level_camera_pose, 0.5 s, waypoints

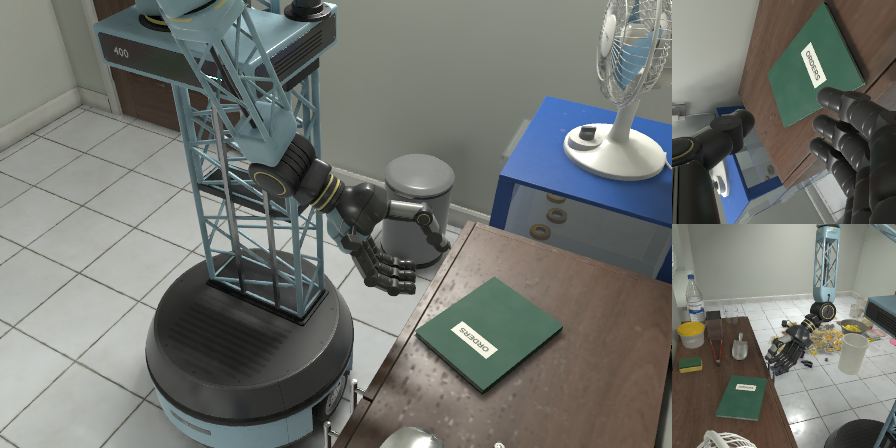R 136 699 730, 80 57 -17, -59 81 -4, 60, tips 0 -42 176, 30 40 178, 0 40 178, -30 40 178. Camera 842, 0 65 76, 100 1 0
R534675433580557483441581496060t500500500i500500500m500500500r500500500

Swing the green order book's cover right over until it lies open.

R546684439578561484442579517060
